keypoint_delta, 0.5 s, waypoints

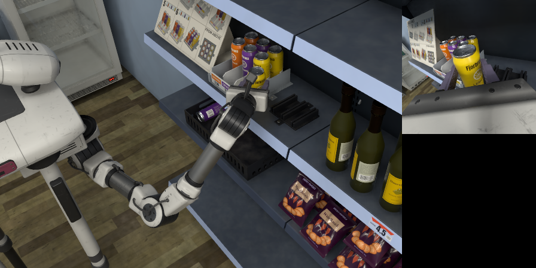R 82 762 1026, 33 18 93, 94 0 -33, 52. Base. Camera 1259, -7 68 73, 99 11 0

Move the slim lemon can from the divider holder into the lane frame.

R411470565645497443582496391 B500500500
